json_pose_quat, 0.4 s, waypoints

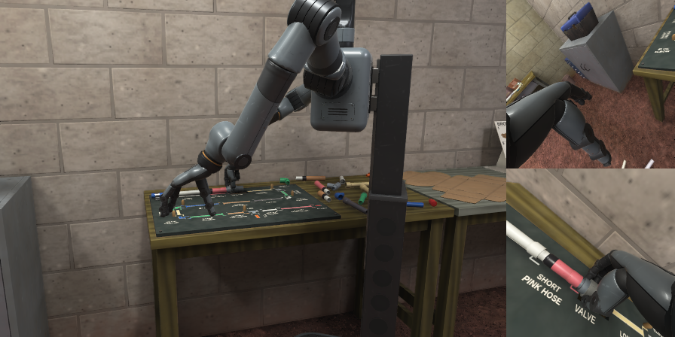R 527 -268 37, 0 -1 -100, 56 -83 1, 29, tips 15 25 123, 26 69 125, 6 72 126, -14 43 56. L 390 450 180, 0 1 -100, -99 -13 0, 96, tips 17 13 122, 29 -106 123, 6 -107 125, -18 -107 121. Base. Camera -70 1428 543, 27 -93 -23, -96 -28 0
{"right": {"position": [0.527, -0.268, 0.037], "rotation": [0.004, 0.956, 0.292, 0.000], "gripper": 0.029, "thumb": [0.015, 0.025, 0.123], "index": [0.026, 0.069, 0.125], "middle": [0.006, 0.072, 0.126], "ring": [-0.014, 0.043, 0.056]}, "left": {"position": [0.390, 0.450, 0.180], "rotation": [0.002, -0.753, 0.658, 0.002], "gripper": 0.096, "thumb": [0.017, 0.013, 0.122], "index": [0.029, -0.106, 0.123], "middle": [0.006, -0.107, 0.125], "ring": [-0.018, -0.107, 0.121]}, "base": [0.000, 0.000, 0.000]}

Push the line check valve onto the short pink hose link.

{"right": {"position": [0.526, -0.264, 0.035], "rotation": [0.002, 0.956, 0.295, -0.003], "gripper": 0.030, "thumb": [0.014, 0.024, 0.123], "index": [0.026, 0.071, 0.125], "middle": [0.006, 0.073, 0.126], "ring": [-0.013, 0.043, 0.056]}, "left": {"position": [0.388, 0.450, 0.180], "rotation": [0.002, -0.753, 0.658, 0.003]}, "base": [0.000, 0.000, -0.003]}
